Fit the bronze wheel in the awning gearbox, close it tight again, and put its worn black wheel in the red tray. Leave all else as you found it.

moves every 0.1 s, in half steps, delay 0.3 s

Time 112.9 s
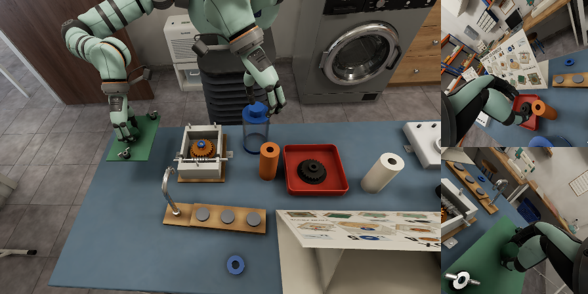C553 R426615351500600500492500400025t513517604i519555606m504554605e378583429 L513587338500600500433500574037t512485605i518436605m503436605e563537392

R564466501
R575478500e540506447
R581488500
R581494500
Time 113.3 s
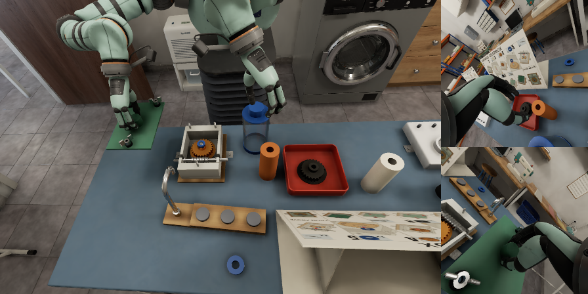C553 R437603351500600500492500400025t513517604i519555606m504554605e382576420 L513587338500600500433500574037t512485605i518436605m503436605e563537392

R581494500
R578494500499502499500
R575496500
R569500500
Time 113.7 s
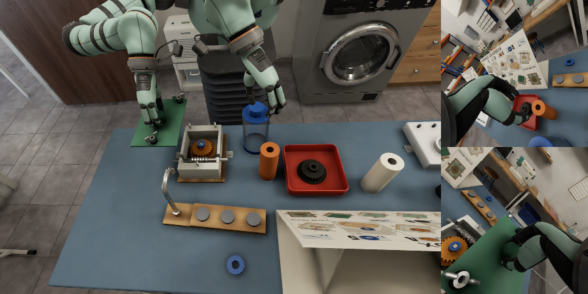C553 R452603350500600500492500400025t513517604i519555606m504554605e390577412 L513587338500600500433500574037t512485605i518436605m503436605e563537392

R555512501
R537526504
R519542503
R509550502e509546505
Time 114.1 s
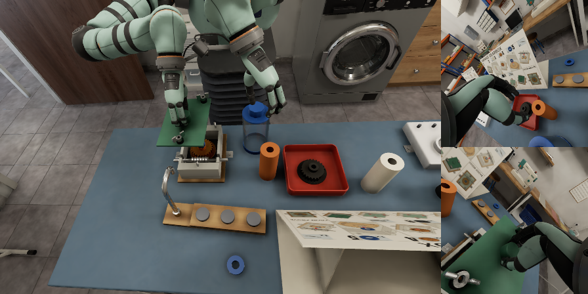C553 R468604350500600499491499400025t513517604i519555606m504554605e401577402 L513587338500600500433500574037t512485605i518436605m503436605e563537392

R503546503
R500536503
R502526504t501516497m500496499
R503516503
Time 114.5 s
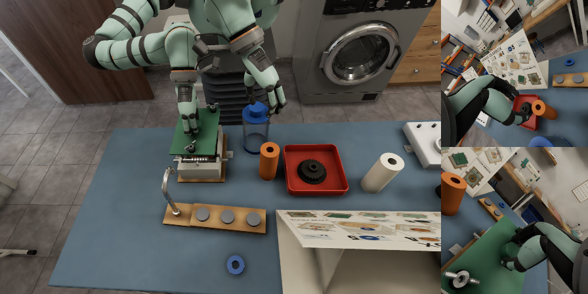C553 R472614350500600499491499400025t513517604i519555606m504554605e405583401 L513587338500600500433500574037t512485605i518436605m503436605e563537392

hold
hold
hold
hold
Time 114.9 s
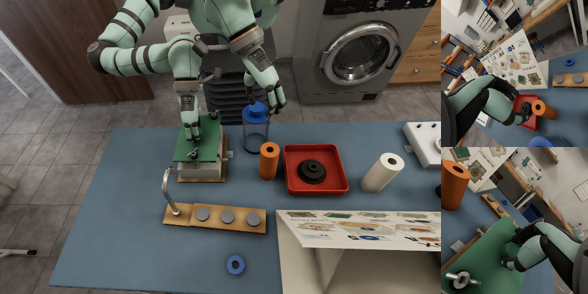C553 R471620349500600499491499400025t513517605i519555606m504555605e405588402 L513587338500600500433500574037t512485605i518436605m503436605e563537392

R502500504501500501500
R502504504503498503500
R500506503
R500506503500498503500
hold
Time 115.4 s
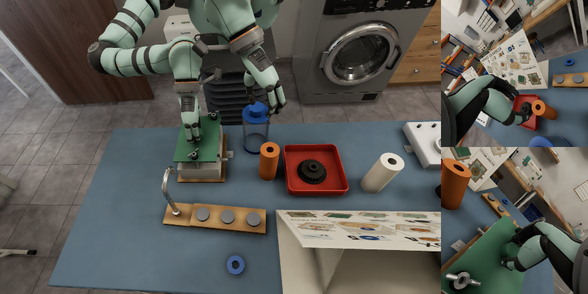C553 R471621350500600500492500400025t513517605i519555606m504555606e405589403 L513587338500600500433500574037t512485605i518436605m503436605e563537392

hold
hold
R503498503
R503502503
R502502504
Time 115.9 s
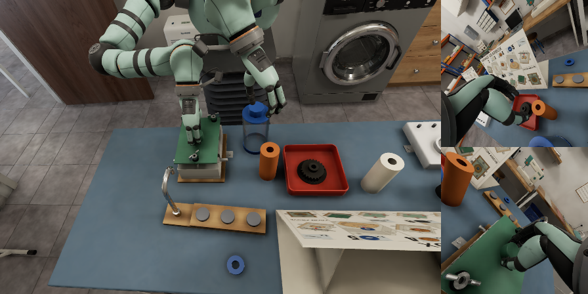C553 R471623350498600501493500400025t513517605i519555606m504555606e406589403 L513587338500600500433500574037t512485605i518436605m503436605e563537392

R500502503
R501498501497500500500
hold
R502496504500500500500
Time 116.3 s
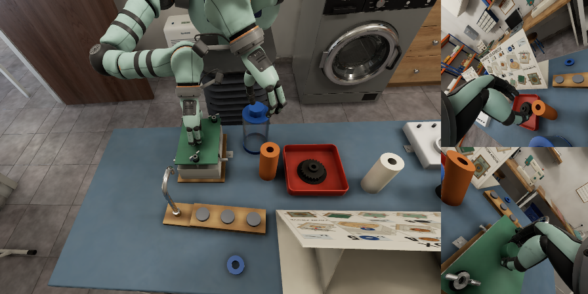C553 R471624350498600501493500400025t513517605i519555606m504555606e406590403 L513587338500600500433500574037t512485605i518436605m503436605e563537392

hold
hold
hold
hold
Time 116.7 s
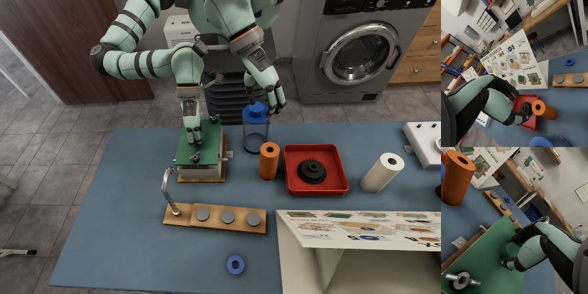C553 R471625350498600500493499400025t513517605i519555606m504555606e406591403 L513587338500600500433500574037t512485605i518436605m503436605e563537392

R501498501
R501500501
hold
R500496503
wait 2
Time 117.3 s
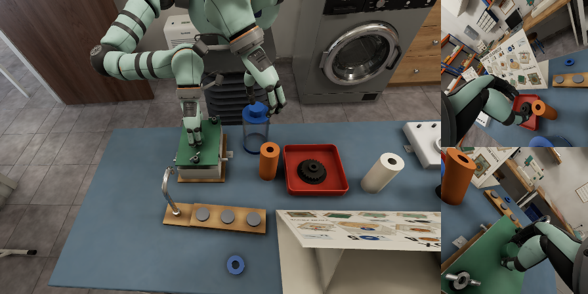C553 R471625350498600500493500400025t513517605i519555606m504555606e406591403 L513587338500600500433500574037t512485605i518436605m503436605e563537392

hold
R503496503
R503500503
R502502504
R502500504
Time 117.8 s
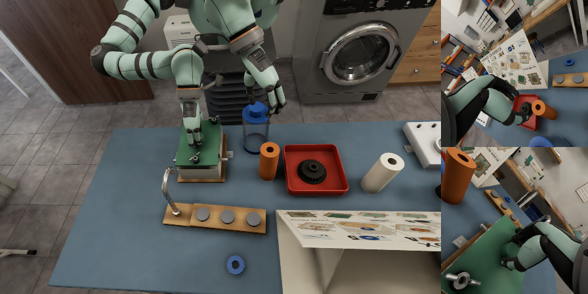C553 R471626350498600500493500400025t513517605i519555606m504555606e406591403 L513587338500600500433500574037t512485605i518436605m503436605e563537392

R501500501
hold
hold
R502496504
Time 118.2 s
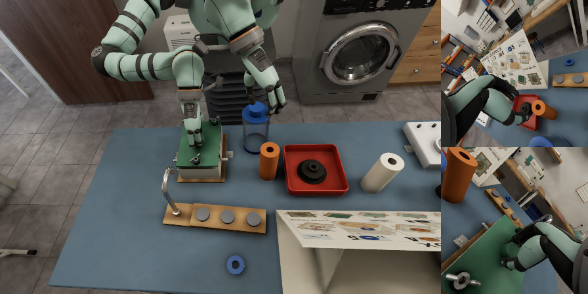C553 R471627350498600500493500400025t513517605i519555606m504555606e406592404 L513587338500600500433500574037t512485605i518436605m503436605e563537392

hold
hold
hold
R501496501
hold
